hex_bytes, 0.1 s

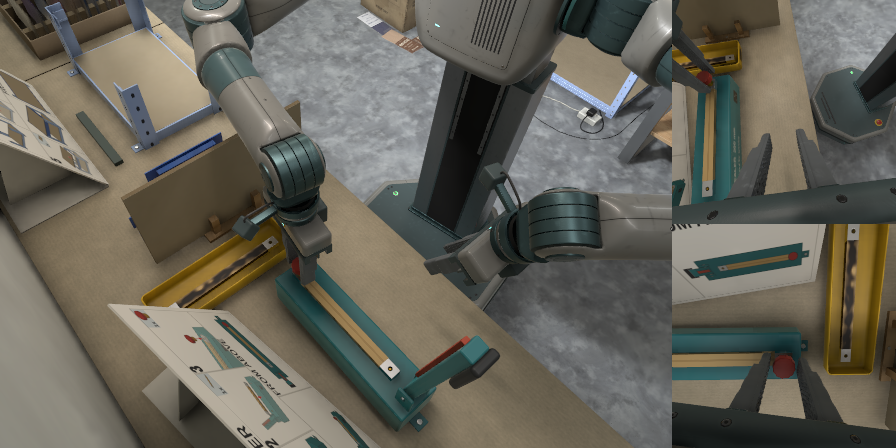R -48 756 439, 0 100 1, -52 0 85, 39. L 182 690 418, -31 88 36, 76 0 65, 36. Base. Camera 862, 1 82 57, 100 -2 0

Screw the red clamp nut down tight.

800800800809806555B24800800800800800800B81800800800
